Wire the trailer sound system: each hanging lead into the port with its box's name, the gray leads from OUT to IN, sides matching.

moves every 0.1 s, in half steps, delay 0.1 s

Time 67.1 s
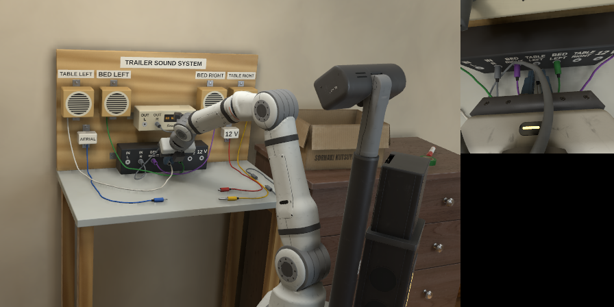C518 R459657708472573562591500541012e533579608

R485500534
R487500531
R491500524
hold
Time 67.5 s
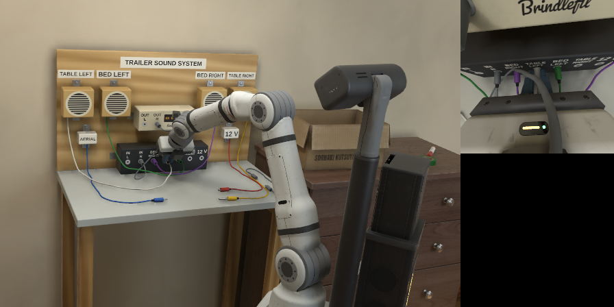C518 R458657710472574562591500541012e532581610

hold
R494500514
R496500508
R501500502
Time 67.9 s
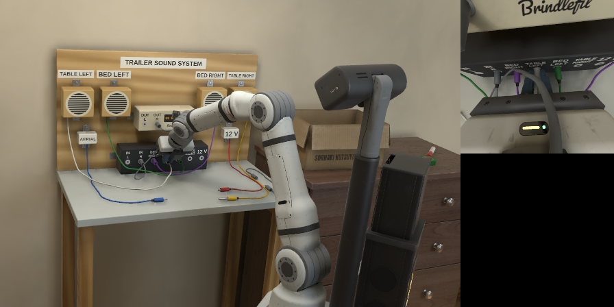C518 R458657710472574561591500541012e532581610

R501500497
R501500496
hold
hold
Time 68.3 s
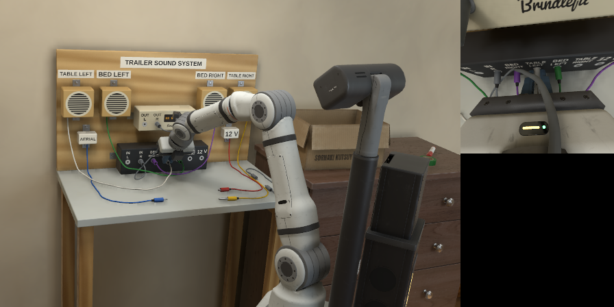C518 R458657710471572563591500541012e532580609

R501500496500500500514
hold
R501498497
hold
